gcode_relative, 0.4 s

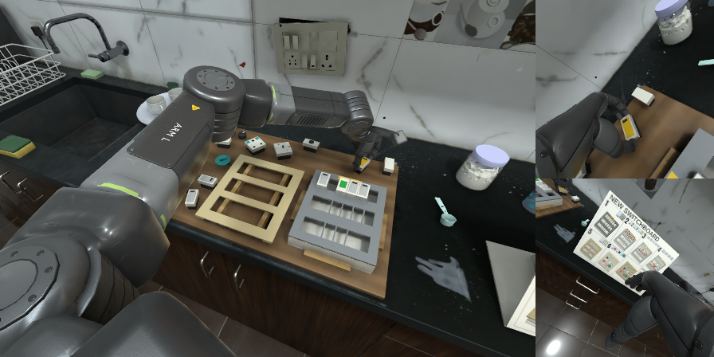R 308 -465 225, 0 0 -100, 97 24 0, 96, tips 15 -12 123, 21 106 124, 4 106 125, -13 107 122, -28 104 102. L 665 183 46, 0 0 -100, -99 11 0, 43, tips 15 -17 124, 24 -75 126, 6 -75 125, -10 -40 63, -21 -39 57. Base. Head 38 44. Camera 70 49 543, 54 44 -72, 61 -79 -2

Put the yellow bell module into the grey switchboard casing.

T2 G91 G1 X-7.3 Y-4.8 Z21.9 A-0.3 B-0.2 C1.0 S28.0
T2 M100 (thumb) 0.0 -1.2 -0.2
T2 M100 (index) -0.2 2.0 0.0
T2 M100 (middle) 0.5 2.3 -0.1
T2 M100 (ring) 0.1 0.0 -4.0
T2 M100 (little) 0.5 -1.2 -2.4
